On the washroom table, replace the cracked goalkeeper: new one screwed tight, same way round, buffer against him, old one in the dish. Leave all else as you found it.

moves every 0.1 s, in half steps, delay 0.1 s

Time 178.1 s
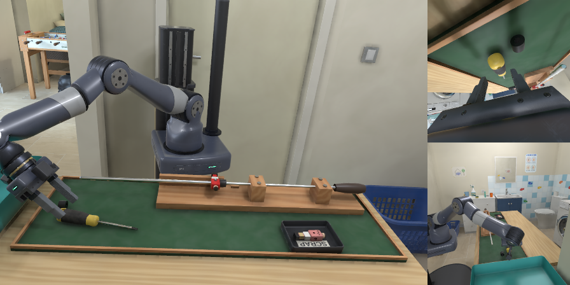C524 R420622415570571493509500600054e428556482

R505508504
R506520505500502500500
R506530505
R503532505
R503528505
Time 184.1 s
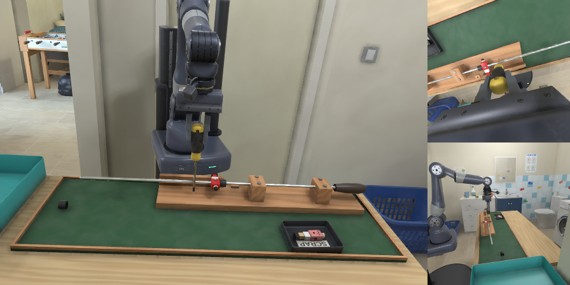C524 R494584445500600499400500495031e482507527

hold
R499480496503502501490
R499460488503504501500
R502442489502510499500
R507434496500520500500
R523446509498534501500
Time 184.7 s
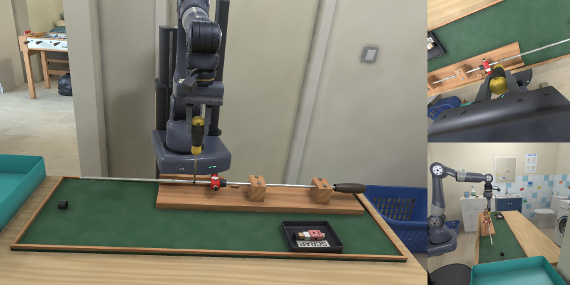C524 R494577443500600501400500499031e482507525

R537468519498542501500
R537492516500534500500
R530506509502522499500
R517506503500510500500
R504502502
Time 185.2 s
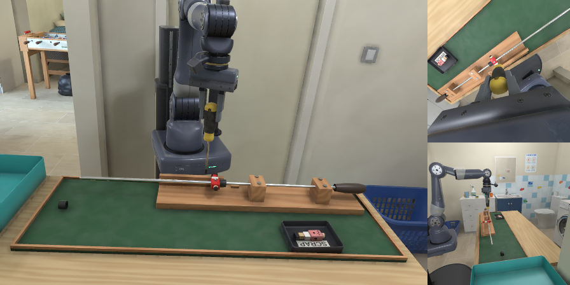C524 R503570446500600501404500529031e484506527

R499500503499500498500
hold
R498498501
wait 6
R497500499
hold
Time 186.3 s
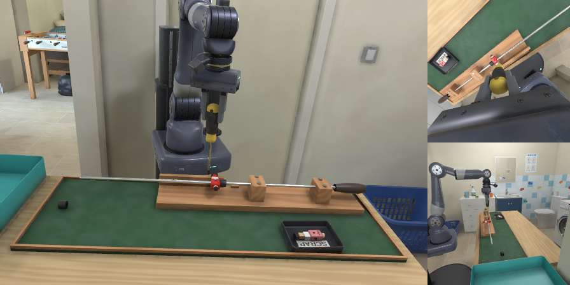C524 R503570446500600500404500529031e484506528

hold
hold
R514502507
R529506511498500501500
R528510510
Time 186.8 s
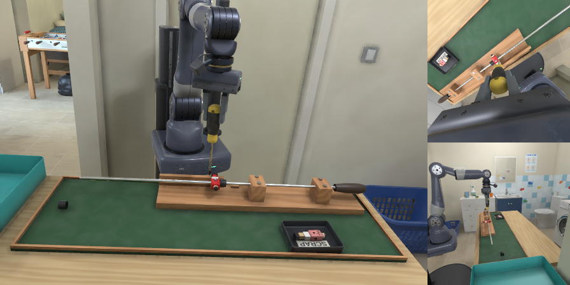C524 R505571447500600500404500529031e484506528

R517514508
R508516504
R501514502
R498508501
hold
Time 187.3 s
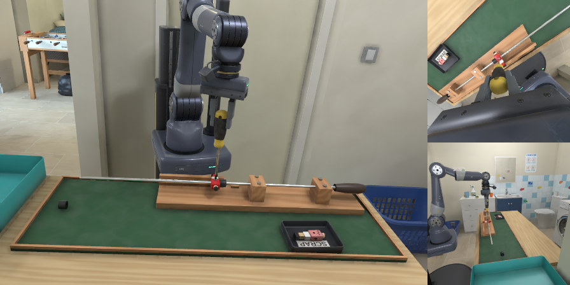C524 R508575448500600499404501529031e485506528

R498502501
hold
R498502501501502502500
R498504501501506502500
R497504499500510500500
R497506499500514500500
R498506501501514502500
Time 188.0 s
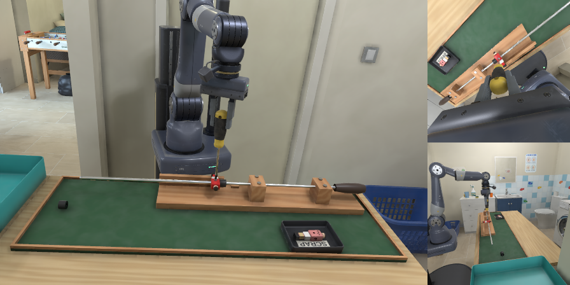C524 R508575448500600499406500533031e485506528

R498508501501514502500
R498508501500514500500
R498508501500514500500
R498506501501514502500
R498506501501514502500
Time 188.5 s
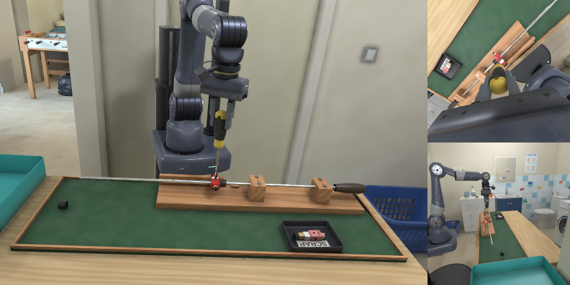C524 R508575448500600499411501545031e485506528

R497506499500514500500
R498506501500514500500
R498506501501516502500
R498506501501514502500
R497506499500516500500
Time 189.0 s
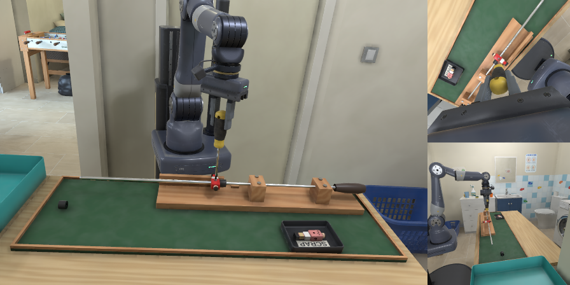C524 R509575448500600499417500556031e485506528

R497506499500514500500
R498506501501510502500
R498506501501508502500
R498506501500508500500
R497506499500510500500
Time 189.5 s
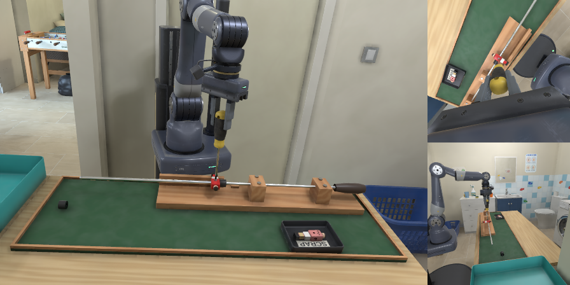C524 R509575448500600499422500562031e485506528

hold
R498506501501508502500
R500500500500500500500
hold
hold
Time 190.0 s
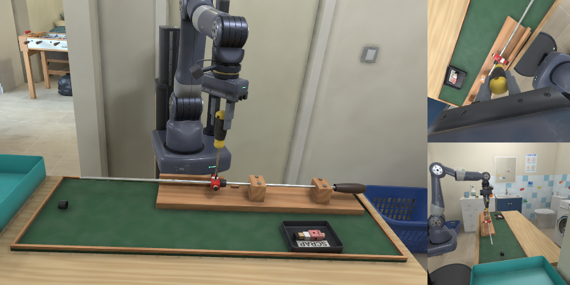C524 R509575448500600499423500564031e485506528

hold
hold
R498498501500490500500
R498498501500482500500
R498490501500486500500
R498484501
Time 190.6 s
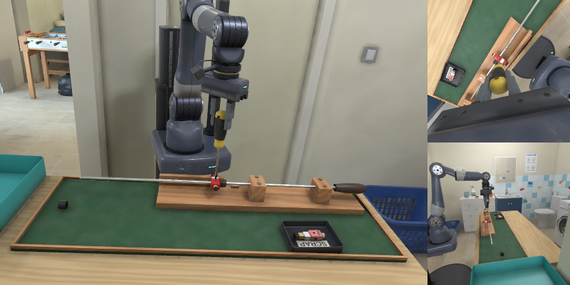C524 R509574448500600500418500557031e485506528

R497476499
R499474498
R498484501
hold
hold
